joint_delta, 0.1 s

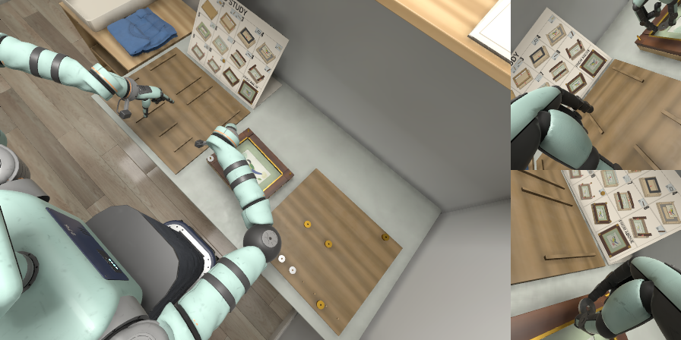R joints 75 22 -66 80 64 -74 68, 549 63 94, 1 0 -100, 87 48 0, 10, tips 13 23 105, 13 55 105, 6 36 62. L joints 80 94 -86 130 69 -54 77, 443 289 162, 1 0 -100, -98 18 -1, 60, tips 13 10 103, 13 -89 104, 5 -36 62. Torso joints 250. Base. Camera 271 -231 871, 31 18 -93, 68 -73 8

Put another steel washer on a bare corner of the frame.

R500501500503500498502498t500501500i500499500m500500499 L500502500503500500501501t501500500i500500500m500500500 B543499499
